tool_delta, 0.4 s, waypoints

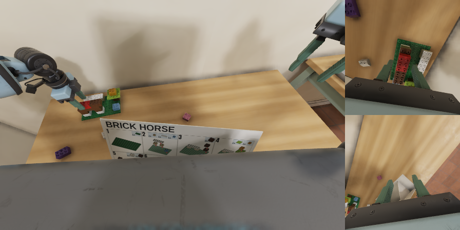R 325 199 235, 0 100 0, 80 0 -61, 51. L -409 450 324, 1 100 1, -24 0 97, 51. Base. Head -3 60. Camera 550, 0 87 50, 100 0 0

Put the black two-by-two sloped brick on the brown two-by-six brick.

R500500500 L485436367500500477500 B500500500
